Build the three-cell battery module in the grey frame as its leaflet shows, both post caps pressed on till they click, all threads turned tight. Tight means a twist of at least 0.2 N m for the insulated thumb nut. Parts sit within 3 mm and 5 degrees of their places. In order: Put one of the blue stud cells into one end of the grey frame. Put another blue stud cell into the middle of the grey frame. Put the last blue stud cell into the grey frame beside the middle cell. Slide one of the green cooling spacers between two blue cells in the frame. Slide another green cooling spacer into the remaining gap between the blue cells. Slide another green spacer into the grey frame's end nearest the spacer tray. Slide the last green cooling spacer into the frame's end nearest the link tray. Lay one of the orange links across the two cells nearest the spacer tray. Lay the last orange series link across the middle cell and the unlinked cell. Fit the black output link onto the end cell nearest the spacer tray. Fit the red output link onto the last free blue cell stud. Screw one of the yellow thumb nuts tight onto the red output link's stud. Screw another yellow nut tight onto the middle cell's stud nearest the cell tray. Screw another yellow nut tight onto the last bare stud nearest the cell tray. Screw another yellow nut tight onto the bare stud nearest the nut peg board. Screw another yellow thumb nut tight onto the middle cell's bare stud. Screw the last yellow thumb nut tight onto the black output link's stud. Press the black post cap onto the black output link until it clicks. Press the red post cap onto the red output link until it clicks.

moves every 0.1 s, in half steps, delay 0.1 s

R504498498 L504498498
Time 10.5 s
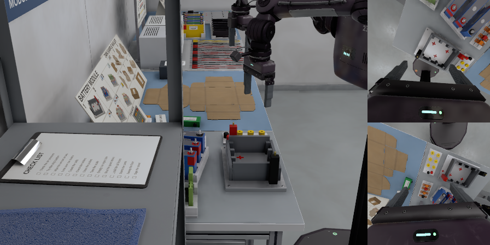C525 R551615654500600500538500408110e605537708 L557633573500600500462500592110e621553535

R504494498 L504494498
R504484498e494484495 L504484498e496488504
R502470500e494468495 L504470498e496472504
R504458500e494458495 L504460498e498462504
R504448498e499454494 L504450498e497458506
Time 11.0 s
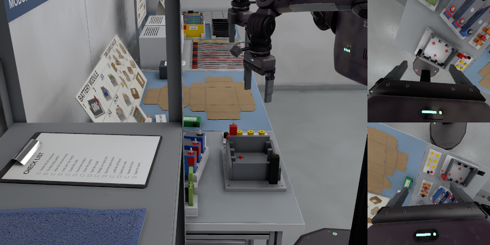C525 R551611654500600500538500408110e605533708 L557628573500600500462500592110e621549535

R504446498e499454492 L504446498e497456506
R504454498e497456494 L504454500e497460506
R502456498e495458493 L502458500e495462506
R502458498e495458493 L502458498e495462506
R504462498e494460495 L504460498e498462504
